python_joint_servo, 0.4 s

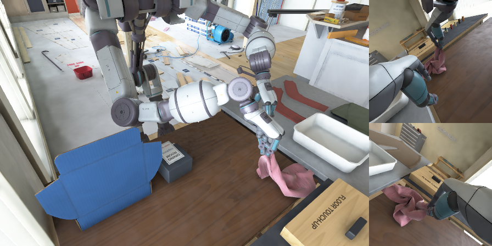R joints 62 9 -43 89 10 -80 37, 825 70 162, 12 1 -99, 98 12 12, 0, tips 21 52 153, 25 66 155, 9 56 79. L joints 66 63 -62 117 44 -53 46, 668 231 150, 6 -11 -99, -96 25 -9, 30, tips 21 -23 153, 22 -93 155, 9 -54 93. Torso joints 509. Base. Camera 1116 -518 736, -63 47 -61, 58 82 3
right.servo_j([1.086, 0.154, -0.754, 1.560, 0.171, -1.390, 0.647])
right.gripper.move(0.000)
right.move_thumb(0.021, 0.052, 0.153)
right.move_index(0.025, 0.066, 0.155)
right.move_middle(0.009, 0.056, 0.079)
left.servo_j([1.146, 1.093, -1.075, 2.047, 0.772, -0.923, 0.796])
left.gripper.move(0.030)
left.move_thumb(0.021, -0.023, 0.153)
left.move_index(0.022, -0.093, 0.155)
left.move_middle(0.009, -0.054, 0.093)
torso.move(0.509)
base.move(0.000, 0.000, 0.000)

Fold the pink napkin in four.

right.servo_j([1.110, 0.155, -0.748, 1.620, 0.144, -1.425, 0.672])
right.move_thumb(0.022, 0.062, 0.150)
right.move_index(0.027, 0.055, 0.152)
left.servo_j([1.146, 1.092, -1.075, 2.046, 0.771, -0.923, 0.796])
left.move_index(0.021, -0.092, 0.155)
